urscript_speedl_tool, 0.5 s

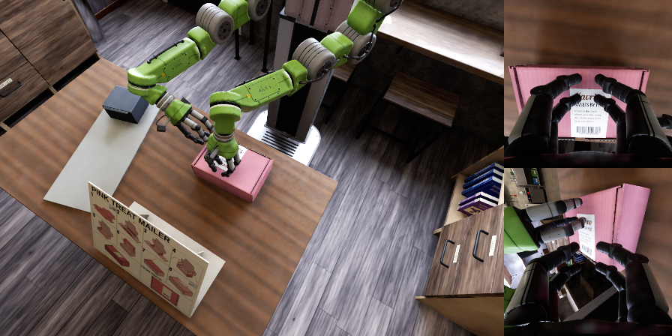R -134 747 501, 73 57 -39, -50 82 27, 24, tips 19 -20 147, 18 20 147, -18 19 146, -18 -19 146. L -76 779 400, -9 98 -18, -89 0 46, 18, tips 18 17 147, 18 -17 147, -18 -18 147, -18 18 147. Base. Camera 880, 3 89 46, 100 -3 0

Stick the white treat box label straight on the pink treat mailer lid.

speedl(in_tool([-0.006, 0.044, 0.039, -0.03, -0.03, -0.02]), a=5) # right
rq_move(216) # right
set_thumb([0.000, 0.007, 0.001]) # right
set_index([0.000, -0.008, 0.000]) # right
set_middle([0.000, -0.002, 0.000]) # right
set_ring([0.000, 0.002, 0.000]) # right
speedl(in_tool([-0.014, 0.002, 0.024, 0.00, 0.00, 0.00]), a=5) # left
rq_move(219) # left
set_thumb([0.000, 0.000, 0.000]) # left
set_index([0.000, 0.000, 0.000]) # left
set_middle([0.000, 0.002, -0.001]) # left
set_ring([0.000, 0.000, 0.000]) # left
set_base([0.000, 0.000, 0.000])
